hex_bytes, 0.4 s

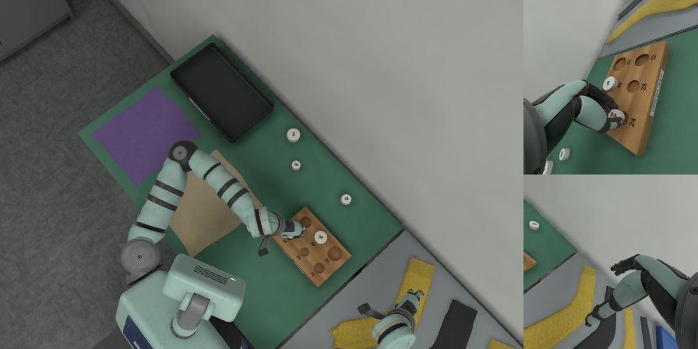R 357 1280 84, 0 100 1, 77 0 64, 81, tips 13 -10 103, 18 89 104, 3 90 105. L 104 1497 308, 0 100 0, -99 0 -12, 15, tips 12 -25 104, 18 -52 105, 4 -55 105. Base. Camera 1555, 1 95 32, 100 -1 0

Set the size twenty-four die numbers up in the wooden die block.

800800800800800800000800800800800800800800800800813805816800800800FE9800800800800800800800800800800800800
